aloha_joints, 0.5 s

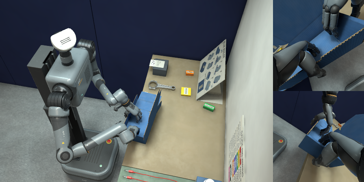R joints 9 46 -31 117 71 -66 -46, 434 -120 839, 1 5 -100, 10 99 5, 54, tips 16 14 123, 27 85 125, 6 85 125, -16 81 121. L joints -6 13 -48 116 -15 -81 43, 400 31 824, -13 0 -99, -99 9 13, 65, tips 17 -6 123, 27 -89 125, 6 -86 124, -16 -82 121. Torso joints 706. Base. Camera 709 -998 2406, -16 62 -77, 97 23 -2
[-0.101, 0.231, -0.842, 2.033, -0.263, -1.409, 0.758, 0.67, 0.017, -0.006, 0.123, 0.027, -0.089, 0.125, 0.006, -0.086, 0.124, -0.016, -0.082, 0.121, 0.154, 0.799, -0.546, 2.046, 1.234, -1.149, -0.798, 0.56, 0.016, 0.014, 0.123, 0.027, 0.085, 0.125, 0.006, 0.085, 0.125, -0.016, 0.081, 0.121, 0.706, 0.000, 0.000, 0.000]

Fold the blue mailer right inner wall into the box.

[-0.093, 0.225, -0.838, 2.009, -0.243, -1.424, 0.750, 0.67, 0.017, -0.007, 0.123, 0.027, -0.088, 0.124, 0.006, -0.086, 0.124, -0.016, -0.082, 0.121, 0.140, 0.807, -0.539, 2.018, 1.252, -1.137, -0.839, 0.52, 0.016, 0.021, 0.123, 0.027, 0.087, 0.124, 0.006, 0.084, 0.125, -0.016, 0.083, 0.121, 0.706, 0.000, 0.000, 0.000]
